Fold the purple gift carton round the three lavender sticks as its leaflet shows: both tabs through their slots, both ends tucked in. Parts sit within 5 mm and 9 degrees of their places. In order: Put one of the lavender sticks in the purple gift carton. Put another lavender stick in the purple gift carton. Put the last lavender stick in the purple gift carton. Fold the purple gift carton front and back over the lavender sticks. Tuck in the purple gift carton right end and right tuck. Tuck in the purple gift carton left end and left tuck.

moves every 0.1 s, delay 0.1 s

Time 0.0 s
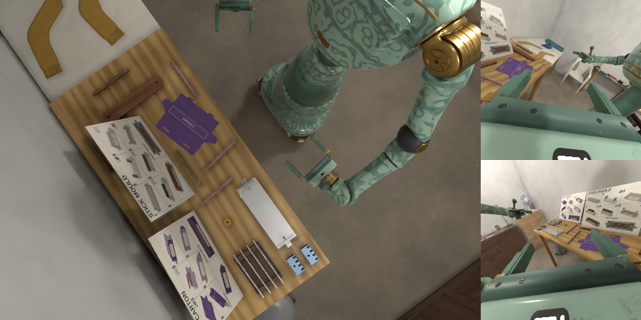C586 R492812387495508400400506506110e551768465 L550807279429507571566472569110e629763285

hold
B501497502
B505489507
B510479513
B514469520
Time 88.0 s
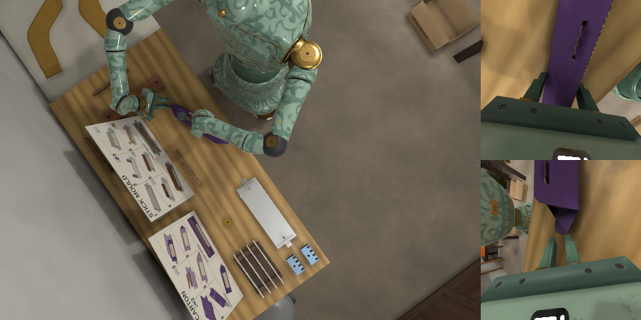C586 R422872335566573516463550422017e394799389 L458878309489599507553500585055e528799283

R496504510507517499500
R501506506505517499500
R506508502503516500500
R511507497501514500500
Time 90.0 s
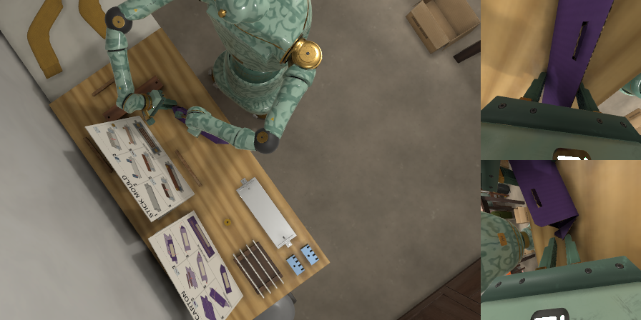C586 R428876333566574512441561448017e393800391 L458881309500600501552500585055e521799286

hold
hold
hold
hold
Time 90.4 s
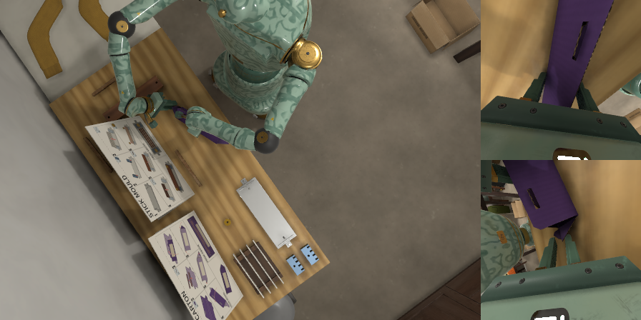C586 R429876333564575517440562449017e395799387 L458881309500600501552500585055e521799286

hold
R501500501
hold
hold
R501499501
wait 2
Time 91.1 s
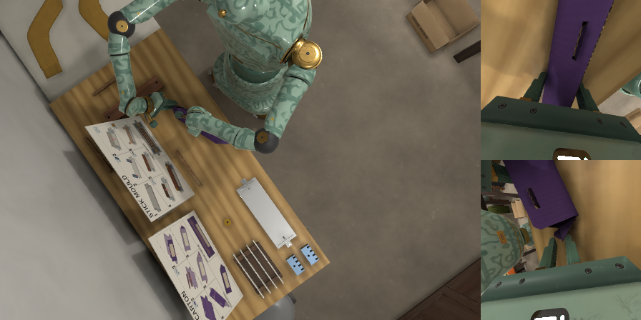C586 R429876333564575517440562449017e395799387 L458881309500600501553500585055e521799286

R500500496500502500500
R500501493500505500500
R501502492500509500500e499499504
R502501494499512500500e495498508
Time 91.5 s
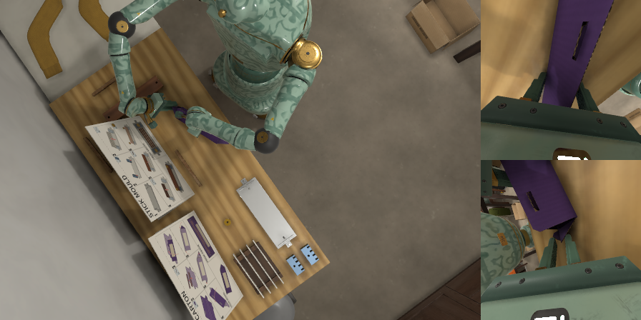C586 R429876331564575515439562451017e395799387 L458881309500600501552500585055e521799286

R502500496499511500497
R502499498500507500500
R502499499
R502498499500501500500
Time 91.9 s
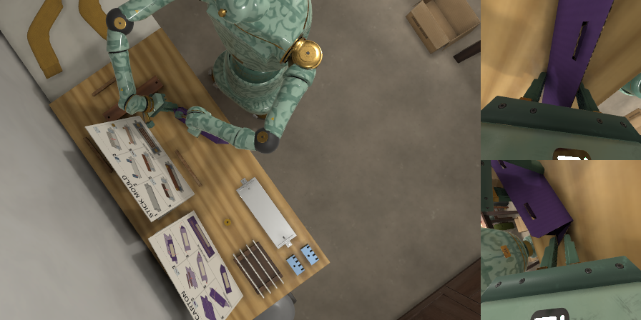C586 R429876330566575505432562460015e394799390 L458881309500600501552500585055e521798286

R503498499
R503498500
R504496503500500500503
R506494505
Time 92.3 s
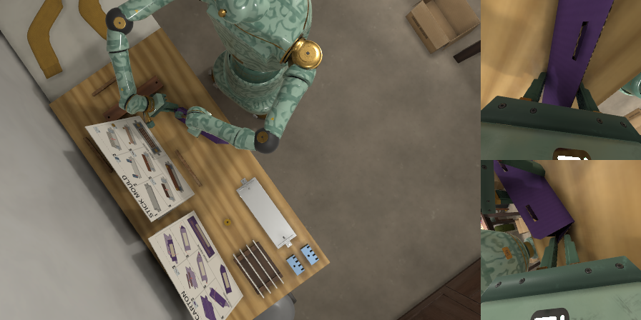C586 R430876329566575505432562461015e394799390 L458881309500600501552500585055e521798286

R506493503
R505495500
R505496498
R505497497
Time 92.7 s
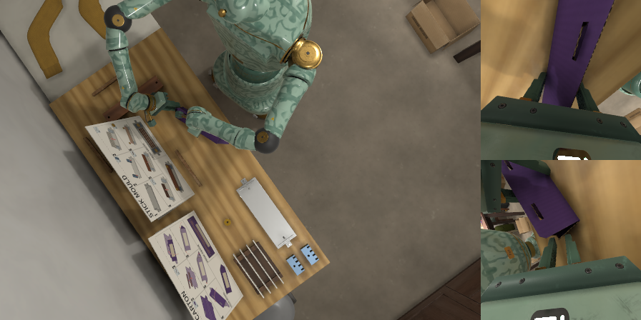C586 R432874330566575505432562461018e393797391 L458881310499600501553500585055e521798286

hold
hold
R498499502
R494499504
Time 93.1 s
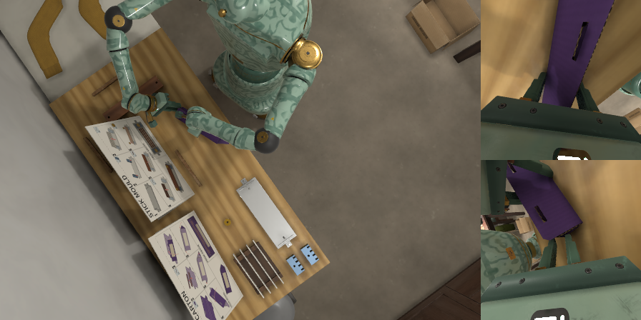C586 R433873329566575505432562461018e393797390 L458881309500600501552499585055e521798286

R491499505
R491499505
hold
R499499502
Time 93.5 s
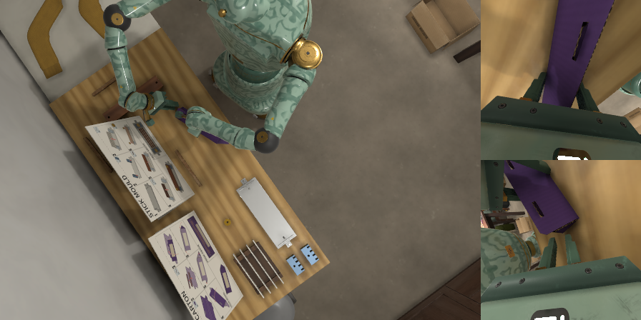C586 R430873331566575505432562461018e392796392 L458881309500600501553499585055e520798286

hold
hold
R498500500496497503500
R497499501492494506500 L500499500499500500510
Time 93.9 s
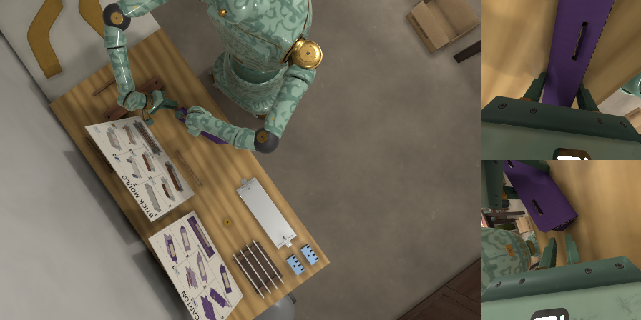C586 R430873331566575505432562460018e392796392 L458881309500600501553499585055e520798286

R497499501490493507500 L500499500499500500503
R496499501489492508500
R496498501488491509500 L500498500
R496498501488491509500 L501496500500500501500
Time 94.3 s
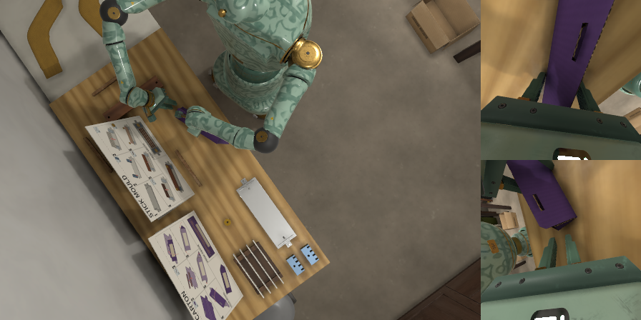C586 R428873332557582499431547444018e391793395 L458881309500600500553500585058e520798286

R496499501488491509500 L506492497501500502500
R496499501489491509500 L512488493502500503508
R496498501489491509500e498489507 L521487487505500507500
R497497501488491509500e498488508 L528489483508500512500
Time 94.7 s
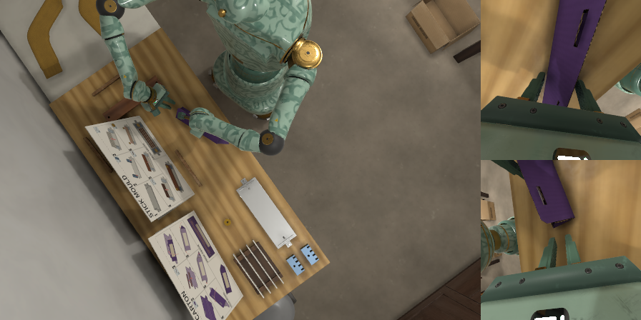C586 R426872332546588492435527429018e389789399 L461878307497600502553500585067e525797284

R497498500488491509500 L533491480510500515500
R497498500489492508540 L533491480510500515500
R499500499491493507540 L531490480509500515500
R501502498493495505538 L530491481508502514500
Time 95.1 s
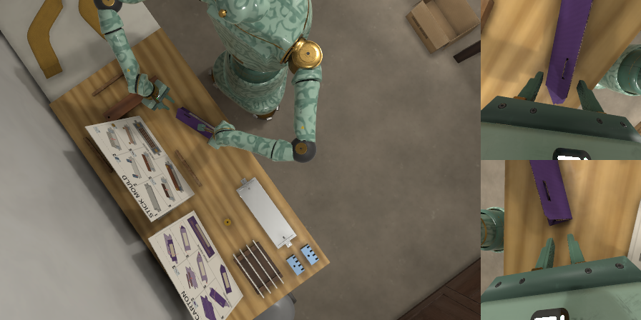C586 R425872332537591481442507419041e388785402 L475874299476596515553500585066e552799279

R501502498495497503500 L526492485505506514500
L520494491500509513460
R500499501 L513495497496511511460
R501499500 L509496500494513509465
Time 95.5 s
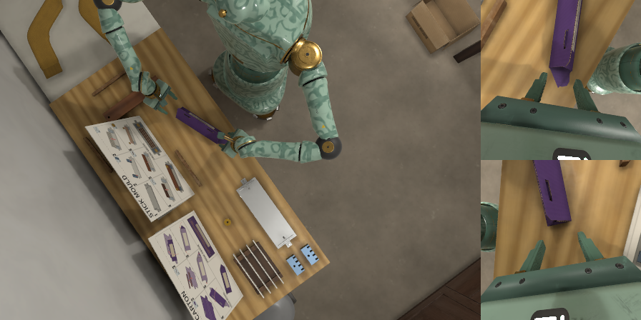C586 R425873331534591478446500416064e388785403 L485871294459589522560508580037e575802282

R506501496502500502500 L506497501493514509500
R514503491503500504500e508499482 L505498502493514509500
R524505485505500507500e516499468 L505498502493513508500
R531506480506500510500e527494455 L505498503493513508500
